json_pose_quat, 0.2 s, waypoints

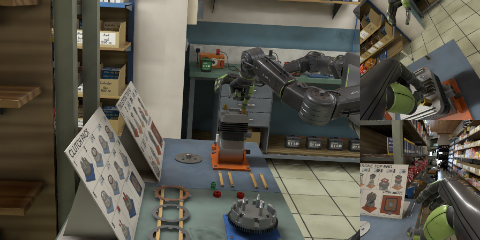R 539 -322 214, 48 62 -62, 86 -17 49, 47, tips 15 16 124, 21 78 126, 4 78 126, -13 78 122, -28 80 109. L 496 13 228, -1 1 -100, -15 99 1, 0, tips 14 -51 119, 18 -58 127, 6 -44 69, -10 -40 60, -21 -40 55. Base. Camera 733 1591 611, 0 -96 -27, -100 -1 5
{"right": {"position": [0.539, -0.322, 0.214], "rotation": [0.052, -0.630, -0.643, -0.432], "gripper": 0.047, "thumb": [0.015, 0.016, 0.124], "index": [0.021, 0.078, 0.126], "middle": [0.004, 0.078, 0.126], "ring": [-0.013, 0.078, 0.122], "little": [-0.028, 0.080, 0.109]}, "left": {"position": [0.496, 0.013, 0.228], "rotation": [0.003, 0.074, -0.997, -0.005], "gripper": 0.000, "thumb": [0.014, -0.051, 0.119], "index": [0.018, -0.058, 0.127], "middle": [0.006, -0.044, 0.069], "ring": [-0.010, -0.040, 0.060], "little": [-0.021, -0.040, 0.055]}, "base": [0.000, 0.000, 0.000]}

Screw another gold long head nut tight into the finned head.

{"right": {"position": [0.539, -0.322, 0.215], "index": [0.021, 0.077, 0.126]}, "left": {"position": [0.496, 0.016, 0.225], "rotation": [0.007, -0.119, -0.993, -0.003], "thumb": [0.014, -0.040, 0.121], "index": [0.018, -0.054, 0.127], "middle": [0.006, -0.044, 0.068], "ring": [-0.010, -0.040, 0.059], "little": [-0.020, -0.041, 0.054]}}
